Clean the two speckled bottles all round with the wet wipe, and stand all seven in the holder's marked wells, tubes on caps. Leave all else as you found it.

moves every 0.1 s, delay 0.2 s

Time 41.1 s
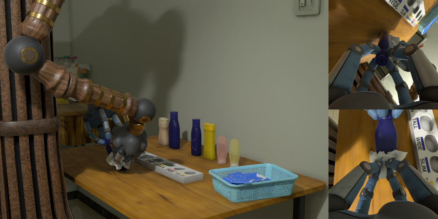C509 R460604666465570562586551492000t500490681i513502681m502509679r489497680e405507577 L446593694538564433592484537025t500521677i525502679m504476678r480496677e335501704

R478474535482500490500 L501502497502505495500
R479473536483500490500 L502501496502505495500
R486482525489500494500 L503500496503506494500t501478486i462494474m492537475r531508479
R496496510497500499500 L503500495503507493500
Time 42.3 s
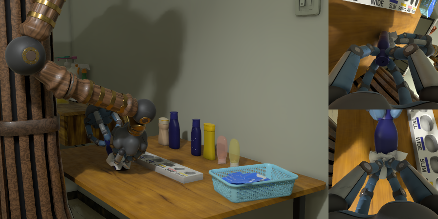C509 R461604666465570562586550492000t500490681i513502681m502509680r489497680e406507576 L447593694538563432590458511025t500521677i523498678m499476679r478500678e334501710

R517469476t500527482i463498474r534503476 L499499500503504495500
R518468473t500530480i459498470m498464473r538503472 L500499500503504496500t501478486i467502477m504537475r536499476
R518469474t500532478i456498467m498461470r541503469 L501498500503504496500
R517472478 L501498500503504496500t501478486i467503477m504537475
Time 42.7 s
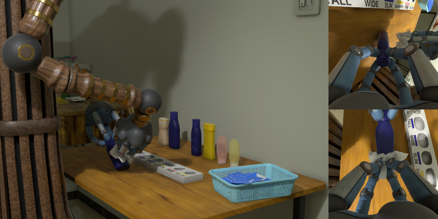C509 R466593658465571562586550491000t500490681i513502682m502509680r488497680e404505573 L447593694538563432587451504025t500521677i522496678m496476679r477502678e333500711

R511483486 L500499500502503497500
R504494495 Lr536498476
Rt500530479i458498469m498463472r538503471
Rt500525484i466498477m498471480r531503479 Li466503477m504537475
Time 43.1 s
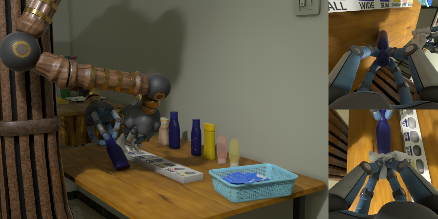C509 R472582649465571561586550491000t500490681i513502681m502509680r489497680e403504571 L447593694538563433584446497025t500521677i522497678m497476679r477501678e333500712

Rt500519489i474498485m498479487r523503486
R500500500t500518490i475498486m498480488r522503487
Ri475498485
hold
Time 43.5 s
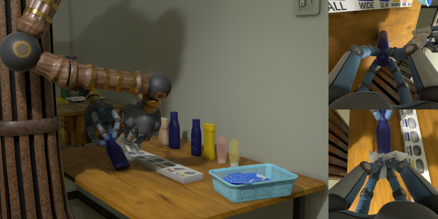C509 R473582649465571561586550492000t500490682i513502682m502510680r488497680e404504571 L447593694538563433584446497025t500521677i522498678m499476679r477500678e333500712

Rm498479487 Li466503477r536498475
L500500500500501499500
R498505503 L499499499507512487500
R495511507 L498498498515525474500
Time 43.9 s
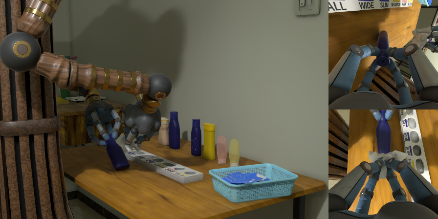C509 R472582649465571562586550492000t500490682i513502682m502510680r488498681e404504571 L447593694538563433584446497025t500521677i523499678m499476679r478500678e333500712

R492515511 L498498499518530468500e492494524
R491517513501500501500 L499499500519531466500i464501476r534500477
R491518514t500519488i473498484m498478486r524502485 L500500501519531466500
R491519513501501500500t500522486i469498480m498474483r528502482 L501500502519532466500
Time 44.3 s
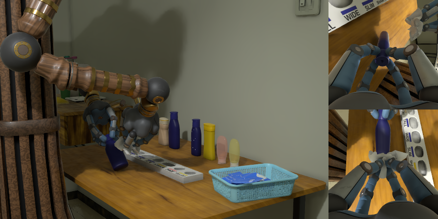C509 R470586652465570562586550492000t500490682i513502682m502510680r488498681e404504572 L446592693538563432556426463025t500521677i524501678m502476679r479498677e331498719

R490519513t500525484i466498477m498470479r532502478 L501500502519532466500e499496527
R491519512501500500500t500528482i462498473m498467476r535502475 L501501501519531466500
R491519513t500530480i459498470m498464473r538503472 L501502501519531466500
R491519513501500501500t500532478i456498466m498461469r541503468 L502502501519531466500e502497525
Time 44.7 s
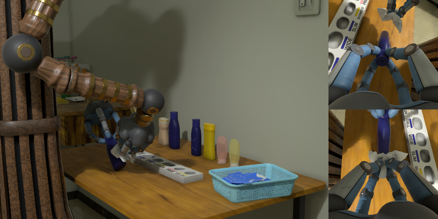C509 R466595658464569563586551492000t500490681i513502682m502510680r488497681e405505574 L446592694538563432488431429025t500521677i524501678m502476679r479498677e330497730

R493517510 L502502501519531467500
R495514508 L502503501519530468500i464500477m499537475r534501477
R491503516494500496500 L502504500515522476500
R484485529485500491500 L501503498508511488500
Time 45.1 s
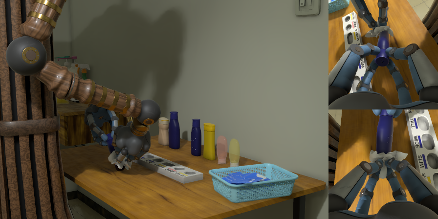C509 R462602663463568564585552493000t500490681i513502682m502509680r489497680e407507576 L447592695538562432428474436025t500521677i524500678m502476679r479498677e331495741

R480472542481500489500 L501503497504506494500i464497476m496536476
R480469548481500488500 L502502496503505495500
R485475542485501490500 L503501494503506495500i464497477r534503477
R493489525 L503500492503505496500t500477486i465500477
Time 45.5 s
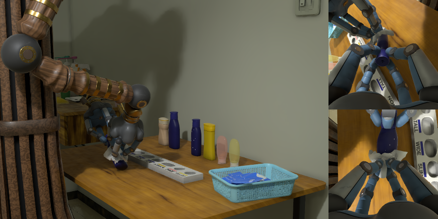C509 R457597673471582550590541485000t500491681i513503681m502509680r489497680e403505576 L447593696539563432412503453025t500522677i524501678m503477678r479498677e331494745

R501505502502500501500i457497467m498462470r540503469 L503500492502504497500
R508519478511500506500 L502499493502504497500
R511524470513501507500 L502499494502503497500
R507519480 L502498496501503498500e502500505
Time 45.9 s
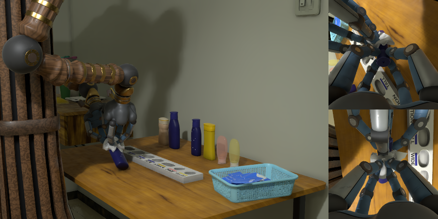C509 R453591682477589539593532480000t500490681i513502682m502509680r489497680e403506579 L447594696539563433409512460025t500522678i522499677m498477678r477500679e332494746

R499506501497500498500 L501498500501503498500e502499506
R491491523489500494500 L501498502501502498500m498533478
R488483531487500493500 L501498499501502499500
R493490520m498461469 L501498496500502499500
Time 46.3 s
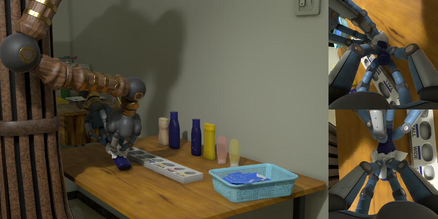C509 R456596675473583548591539484000t500491681i513503681m502509680r489497680e402505576 L447594695539563433408519465025t500524679i523503678m502479677r478500678e332494747

R501505498502500501500 L501499496499500501500
R509521474511500506500 L502499496498497504500
R516533458517500510500 L502498496497495505500
R519540455520500512500e504505506 L501497496497495506500
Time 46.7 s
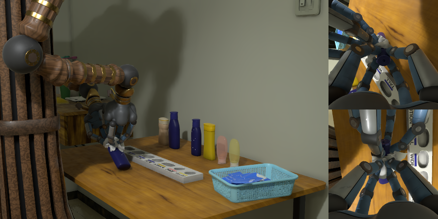C509 R454592683477589540592533480000t500490681i513502682m502509680r489497680e403506579 L447594696538563432408521467025t500524679i523503678m501479677r478500678e333494748

R516536463518500511500e509510515
R508523481510501506500 L501499500501503498500
R498506501500500500500 L501501500503507493500
R488488519488499494500 L501502500504507493500
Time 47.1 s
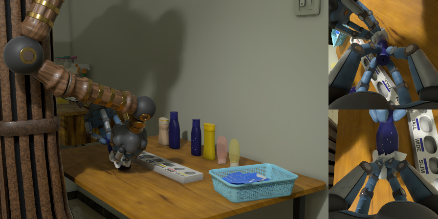C509 R461604666464569563586551492000t500490681i513502682m502509680r489497680e405507579 L447593695539563433409515462025t500523679i524505679m505479677r480498677e332494747

R481475534481499490500 L501502499503505495500
R480468543480500489500 L501501498503504496500
R482468545482500489500 L502501497502504496500
R489480530488500493500 L503500496503505494500
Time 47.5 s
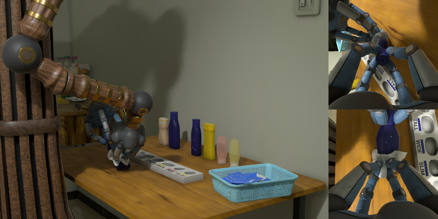C509 R458600671469579553589544487000t500491681i513503681m502509680r489497680e401506578 L447593695538563432408526472025t500523679i524505679m505479677r480498677e333494749

R498496511497500498500 L503500495504507493500
R506514486507500504500 L503500496504507494500
R513530466515500509500 L502499496503505495500
R517539457519500512500e505502500 L501498496502504496500
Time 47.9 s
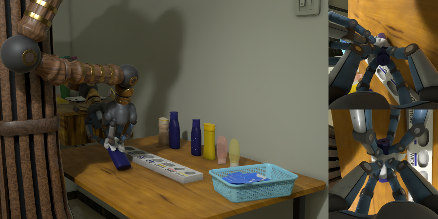C509 R454592683478590538593531480000t500490681i513502681m502509680r489497680e401506581 L447594696539563432409536482025t500523679i524503678m502479677r479500678e333494750

R518541459521500512500e515510508 L502498497502504496500
R513529473515501508500 L502499499503505495500e502499507
R507512491 L502500499504507493500
R506500502 L501500499509515484500
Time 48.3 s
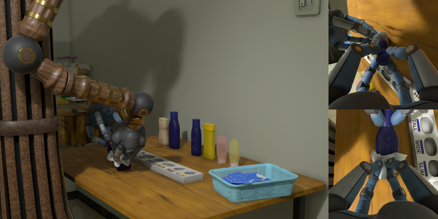C509 R460604668466572561587549491000t500490681i513502681m502509680r489497680e404507581 L448594695538563432411544490025t500523679i524503678m502479677r479500678e334494751

R509495506497499499500 L500500498514524475500
R508495505 L500500498512519480500
L501500499505508491500
Li464500476m501534477r534498476
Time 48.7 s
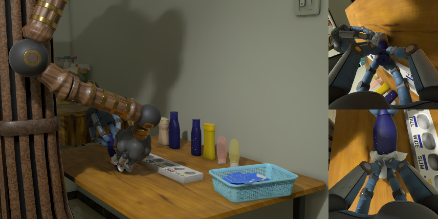C509 R464605666464568564586551493000t500490681i513502681m502509680r489497680e407509582 L448593695538563432425564517025t500523679i524502678m501478677r479501678e335493756

R500500499
L500500499501501500500
L500499498506509490500
R501500499 L500498498513521477500e506495517
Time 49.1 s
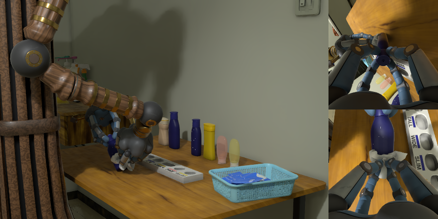C509 R465605667464569563586551493000t500490681i513502682m502509680r489497680e407509582 L448593695538563432432569525025t500523679i523502678m501478677r479501678e335493757

R501502498501500501500 L501497498514523475500i464501476m502534477r534497476
R500505499 L501498498511518481500i465503477m505534477r535495476
R493495510494500497500 Li466505477m507534477r536494476
R485479526485500492500 L500500498500501499500i467507478m509535477r537492476
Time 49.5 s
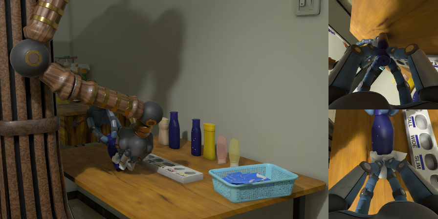C509 R465605666464568563585551493000t500490681i513502682m502509680r489497680e407509582 L448592694539563432459577549025t500523678i522499678m497478677r477503678e337491763

R478468539480500489500 L501501497498497503500
R473466543480500489500 L501501497497495506500t499476485i467508478m510534476r537491475
R478474534485500491500 L502501496496495506500
R489489518 L503500495496496505500
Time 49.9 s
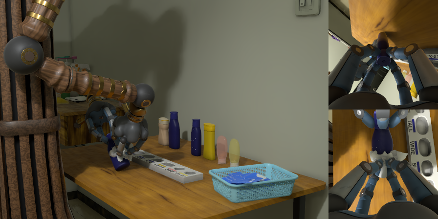C509 R461597675472582550590541484000t500490681i513503681m502509680r489497680e402506580 L448592695539563433465577553025t500523678i522499678m497478677r477503678e337490764

R503506498503499502500 L503499495497496504500t499474485i465503477m504532478
R515522479511499507500 L503499495498497504500t500474484i463495475m496532478r533501477
R517525475512500507500m498462470 L502499496498497503500
R510520483t500528482i461498473m498467476r535503475 L502498498498497502500
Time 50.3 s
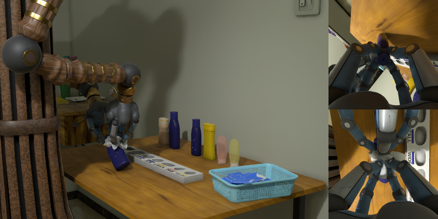C509 R456591682478589540593532480000t500490681i513502681m502509680r489497680e401506581 L448593695538563432455577546025t500524679i524505679m504480677r480499677e337491762

R496503503497500499500t500529481i461497472m498466475r536503474 L501498499498497503500
R481486522488500494500t500529480i460497470m498465473r537503472 L501499499498497503500
R478482526488500493500t500530479i459497469m498463472r538503471 L502499499498497502500
R486490515t500530479i458497468m498462471r539502470 L503498498499498502500
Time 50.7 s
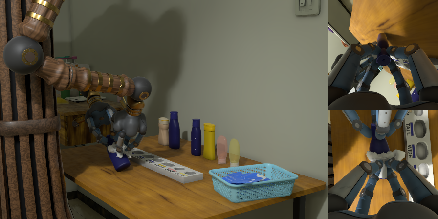C509 R461596677473584548591539483000t500491681i513503682m502510680r488497680e402507581 L448593694538563432450575542025t500524679i523503678m501480677r479502677e337491761

R502507495502500502500t500531479r540503470 L502499498500500500500
R516524475511500508500t500532478i457497467m498461470r541503469 L502498497501502497500
R523536461518500511500 L502497497502504495500
R521542458520500512500 L502497498503505494500
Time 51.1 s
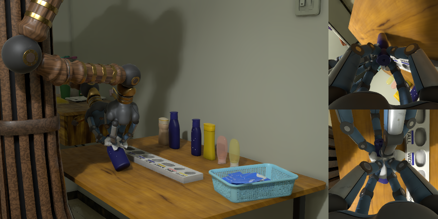C509 R456592683478589541593532480000t500490681i513503681m502509680r488497680e402506582 L448593695538563432447575540025t500524679i523502678m500480677r478502678e337492761

R515535467517500510500 L501498499502502497500
R507521484509500505500 L500500500498496504500i467502478
R498504503499500500500 L499501500495493508500
R489485522487500493500 L499502500495493507500e500502498
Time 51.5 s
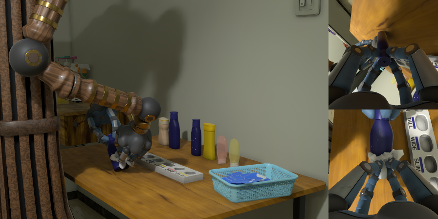C509 R465605667464569563586551492000t500490681i513503681m502509680r489497680e408509581 L448592694538563433453576545025t500523678i520497677m494478677r476504678e337491761

R481471535481500489500 L500502499496494506500t500476486i467503478m506535477r537496476
R475464540480500488500 L500502498497495505500
R475467536482500490500m498461469 L501501497497495505500
R484481521490500494500 L501500497496494506500
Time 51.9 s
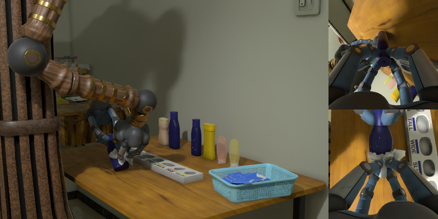C509 R462600674470580552589543486000t500491681i513503681m502510680r489497680e404508580 L448593695538563433441573535025t500523678i521498677m495478677r476504678e336492760

R496498504499500499500 L502500498496494507500
R510518483509500505500 L501500498
R520532467516499510500 L501500498500500499500
R522539460520500512500 L501498497501503496500
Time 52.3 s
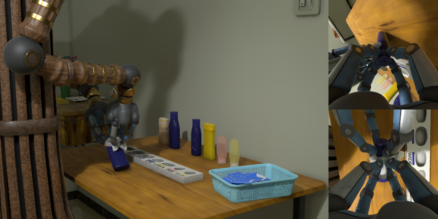C509 R456592683478590539593531480000t500491681i513503681m502510680r489497680e403507581 L448593695538563432432569526025t500524678i521500678m496479677r476503678e336492758

R518537463520500511500 L501498498502504496500
R505515488506500503500 L501499499500500500500
R492491515492501495500 L500501500498496504500
R494498508497500498500r540503469 L500502500496494506500
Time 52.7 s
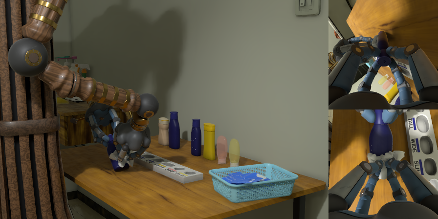C509 R464604669465571561586550491000t500490681i513503682m502509680r489497680e408509580 L448593694538563432435570529025t500523678i521499677m496479677r476504678e336492759

R504518486509500505500 L500502499495492508500
R506520482510501506500 L501502497495492509500
R500510493503500502500r540503469 L501502497495493508500
R490492513492499496500 L501502498496494506500i466500477m502534477r536499476
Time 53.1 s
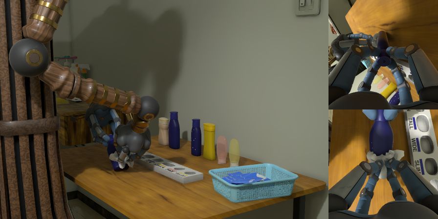C509 R464605669465571561586550492000t500490681i513503682m502509680r489497680e408509580 L448593695538563433427565520025t500523678i521499678m496478678r476503678e335493757

R481476530483500491500 L500503499497495504500
R476467540480500488500 L499503498498497503500i465498476m499534476
R475465542481500488500 L500502497498497503500
R482475530487501492500 L502501497498497503500
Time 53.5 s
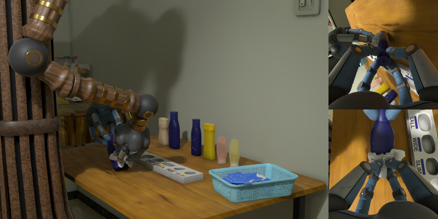C509 R461602672468578554588545487000t500491681i513503681m502510680r489497680e406508579 L448593695538563432420559510025t500523678i522500678m498478678r477502678e334493755

R492490512 L502500496498497503500
R504510490506500503500 L501500497499498503500t500475485i466500477m503533478r536497476
R513527471514499508500
R516530464516500509500
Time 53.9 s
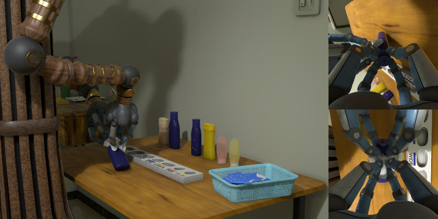C509 R455592683478590538593531479000t500491681i513503681m502509680r489497680e403507580 L448594695539563432417556505025t500523678i521500678m497479677r477503678e334493754

R514515470511501506500
R512496477506501503500
R514484476504500502500t500531479i458497468m498463471r539503470 L499499501
R515478470503500502500t500526483i464497475m498469478r533503477
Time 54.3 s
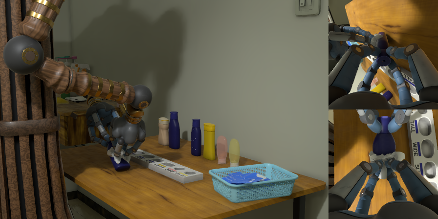C509 R460600672469578554589544487000t500490681i513503681m502509680r489497680e404506577 L448594694538563432417555504025t500524679i522500678m498479677r477502678e334494754

R517475466503500502500t500528481i461497472m498466475r536503474 L500499500
R519474465504500502500t500531479i458497468m498463471r539503470 L500498499
R519475467504499502500t500532478i456497467m498461470r541503469 L500498499
R515480474503499502500 L500498500
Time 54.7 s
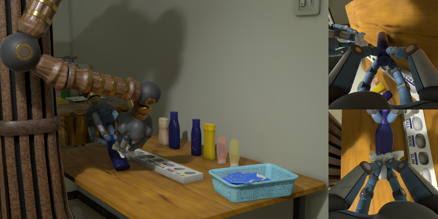C509 R467590659467574559587547489000t500490681i513503682m502510680r489497680e402505574 L448593695538563432416555504025t500524679i522500678m498479677r477502678e334493754

R507490487
R502498496500500501500m498461469
Rt500531479i458497468m498463471r539503470
R500500500t500525484i465497476m498470479r532503478
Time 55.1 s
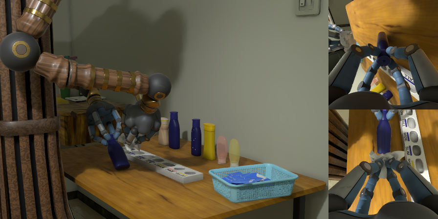C509 R473582649466571562586550492000t500490681i513503682m502509680r489497680e403504572 L448592695538563432416555504025t500524679i522500678m498479677r477502678e334493754

Rt500519489i473497484m498478486r524503486
Rt500518489i475497485m498480487r522503486
hold
Rm498479487r523503486
L500497499499498502500e500498503
L499489500497494506500
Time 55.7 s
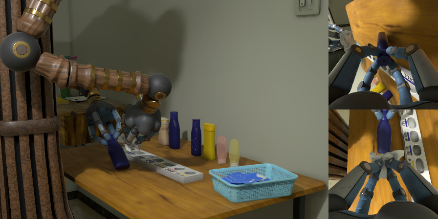C509 R473582649465571562586550491000t500490681i513503682m502510680r488497681e403504572 L448592695538563432416555504025t500524679i522500678m498479677r477502678e334493754

L500482501496490512500e490497489
L505481502497485518500e490504470
L510482503498482522500e495509467
L514484504500481523500e503512473
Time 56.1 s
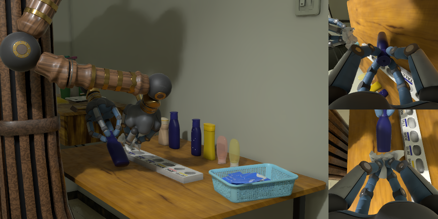C509 R473582649465571562586550491000t500490681i513503682m502510680r488497681e403504572 L448588695538564433411546495025t500524679i522500678m498479677r477502678e331492752

L516488505502481523500
L518489506503479524500
L519488507505476525500
L521488508507473524500
